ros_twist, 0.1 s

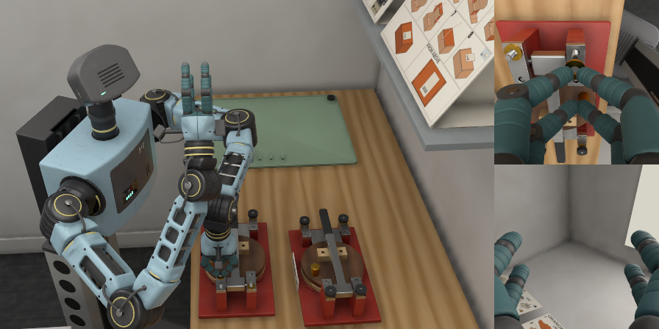R 349 -69 680, -25 60 76, 29 -70 66, 99, tips 19 -58 131, 19 58 131, -19 58 131, -19 -58 131. L 392 -101 162, -4 10 -99, -92 -38 0, 2, tips 18 7 131, 19 -11 131, -19 -4 131, -19 7 130. Base. Camera 806 -1008 1282, -27 73 -63, 94 35 0

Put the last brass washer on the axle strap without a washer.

right_twist: {linear: {x: 0.000, y: 0.000, z: 0.000}, angular: {x: 0.00, y: 0.00, z: 0.00}}
right_gripper: {position: 0.100}
right_thumb: {thumb_x: 0.000, thumb_y: 0.000, thumb_z: 0.000}
right_index: {index_x: 0.000, index_y: 0.000, index_z: 0.000}
right_middle: {middle_x: 0.000, middle_y: 0.000, middle_z: 0.000}
right_ring: {ring_x: 0.000, ring_y: 0.000, ring_z: 0.000}
left_twist: {linear: {x: 0.000, y: 0.003, z: -0.068}, angular: {x: 0.00, y: 0.00, z: 0.00}}
left_gripper: {position: 0.000}
left_thumb: {thumb_x: 0.000, thumb_y: 0.000, thumb_z: 0.000}
left_index: {index_x: 0.000, index_y: 0.000, index_z: 0.000}
left_middle: {middle_x: 0.000, middle_y: 0.000, middle_z: 0.000}
left_ring: {ring_x: 0.000, ring_y: 0.000, ring_z: 0.000}
cmd_vel: {linear: {x: 0.000, y: 0.000}, angular: {z: 0.00}}
